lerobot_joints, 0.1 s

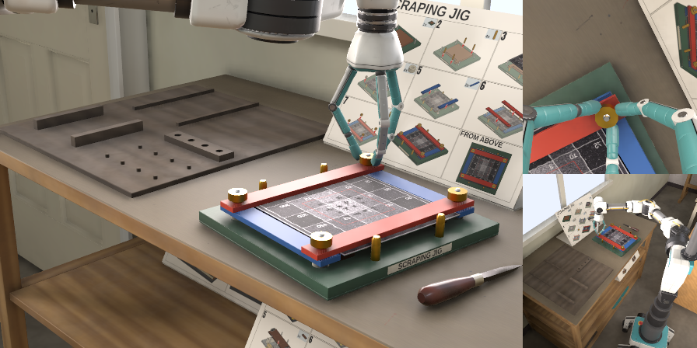R joints 81 58 -83 81 84 -87 102, 627 -477 60, 1 0 -100, 17 -98 0, 20, tips 0 -19 198, 11 7 198, -14 12 198. Torso joints 374. Base. Camera -529 -984 508, 80 49 -36, 52 -85 0
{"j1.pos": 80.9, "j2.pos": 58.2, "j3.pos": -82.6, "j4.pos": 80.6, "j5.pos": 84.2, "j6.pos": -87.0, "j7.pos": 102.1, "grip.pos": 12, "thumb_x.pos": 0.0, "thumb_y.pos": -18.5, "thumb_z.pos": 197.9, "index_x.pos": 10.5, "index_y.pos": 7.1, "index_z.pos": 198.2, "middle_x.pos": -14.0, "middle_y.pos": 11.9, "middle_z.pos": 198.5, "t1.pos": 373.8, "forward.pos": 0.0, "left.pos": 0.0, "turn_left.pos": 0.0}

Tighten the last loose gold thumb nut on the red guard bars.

{"j1.pos": 80.9, "j2.pos": 58.4, "j3.pos": -82.6, "j4.pos": 81.2, "j5.pos": 84.2, "j6.pos": -87.5, "j7.pos": 103.5, "grip.pos": 12, "thumb_x.pos": 0.0, "thumb_y.pos": -19.5, "thumb_z.pos": 197.9, "index_x.pos": 10.7, "index_y.pos": 6.8, "index_z.pos": 197.9, "middle_x.pos": -15.5, "middle_y.pos": 11.5, "middle_z.pos": 198.5, "t1.pos": 373.8, "forward.pos": -0.1, "left.pos": 0.1, "turn_left.pos": 0.0}
